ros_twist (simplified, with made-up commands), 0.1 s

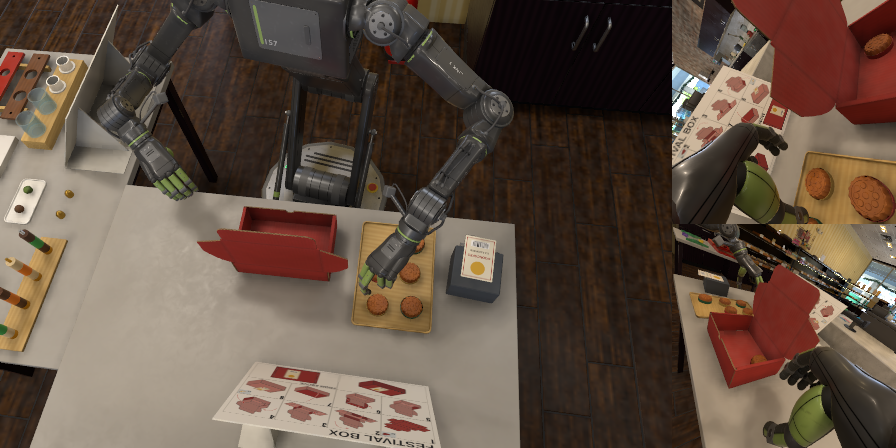R 428 -181 956, -3 32 -95, 63 74 23, 57, tips 15 11 124, 21 83 125, 4 83 125, -12 83 121, -27 85 109. L 526 351 911, 22 8 -97, -78 61 -13, 76, tips 15 -1 124, 23 -92 125, 6 -92 125, -10 -40 66, -21 -39 59. Base. Camera 917 401 2011, -41 -16 -90, -29 96 -4

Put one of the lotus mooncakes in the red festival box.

right_twist: {linear: {x: 0.001, y: -0.004, z: -0.001}, angular: {x: 0.00, y: 0.00, z: 0.00}}
right_gripper: {position: 0.057}
right_thumb: {thumb_x: 0.000, thumb_y: 0.000, thumb_z: 0.000}
right_index: {index_x: 0.000, index_y: 0.000, index_z: 0.000}
right_middle: {middle_x: 0.000, middle_y: 0.000, middle_z: 0.000}
right_ring: {ring_x: 0.000, ring_y: 0.000, ring_z: 0.000}
right_little: {little_x: 0.000, little_y: 0.000, little_z: 0.000}
left_twist: {linear: {x: 0.072, y: 0.004, z: -0.147}, angular: {x: 0.15, y: -0.05, z: 0.03}}
left_gripper: {position: 0.076}
left_thumb: {thumb_x: 0.000, thumb_y: 0.000, thumb_z: 0.000}
left_index: {index_x: 0.000, index_y: 0.000, index_z: 0.000}
left_middle: {middle_x: 0.000, middle_y: 0.000, middle_z: 0.000}
left_ring: {ring_x: 0.000, ring_y: 0.000, ring_z: 0.000}
left_little: {little_x: 0.000, little_y: 0.000, little_z: 0.000}
cmd_vel: {linear: {x: 0.000, y: 0.000}, angular: {z: 0.00}}
